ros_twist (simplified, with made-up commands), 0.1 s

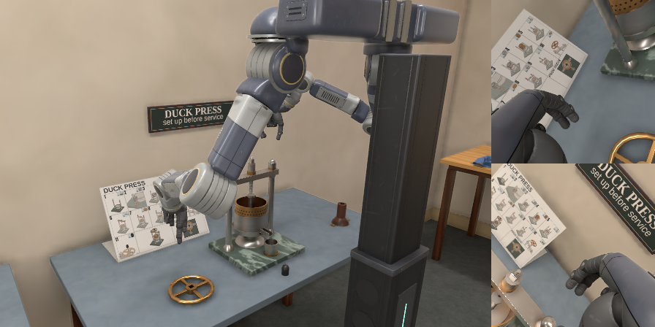R 503 -169 447, 0 0 -100, 94 34 0, 47, tips 15 16 124, 24 78 125, 6 78 125, -9 41 66, -22 40 59. L 444 259 187, -1 0 -100, -83 56 1, 59, tips 15 -10 124, 24 -84 126, 6 -83 125, -10 -40 66, -21 -40 59. Base. Camera -518 770 740, 75 -60 -28, -62 -78 2

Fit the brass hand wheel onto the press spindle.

right_twist: {linear: {x: -0.008, y: -0.194, z: 0.009}, angular: {x: 0.02, y: -0.01, z: -0.07}}
right_gripper: {position: 0.047}
right_thumb: {thumb_x: 0.000, thumb_y: 0.000, thumb_z: 0.000}
right_index: {index_x: 0.000, index_y: 0.000, index_z: 0.000}
right_middle: {middle_x: 0.000, middle_y: 0.000, middle_z: 0.000}
right_ring: {ring_x: 0.000, ring_y: 0.000, ring_z: 0.000}
right_little: {little_x: 0.000, little_y: 0.000, little_z: 0.000}
left_twist: {linear: {x: -0.116, y: -0.017, z: -0.209}, angular: {x: 0.00, y: 0.00, z: -0.46}}
left_gripper: {position: 0.038}
left_thumb: {thumb_x: 0.000, thumb_y: 0.012, thumb_z: 0.000}
left_index: {index_x: 0.000, index_y: 0.029, index_z: 0.000}
left_middle: {middle_x: 0.000, middle_y: 0.030, middle_z: 0.000}
left_ring: {ring_x: 0.000, ring_y: 0.000, ring_z: 0.000}
left_little: {little_x: 0.000, little_y: 0.000, little_z: 0.000}
cmd_vel: {linear: {x: 0.000, y: 0.000}, angular: {z: 0.00}}
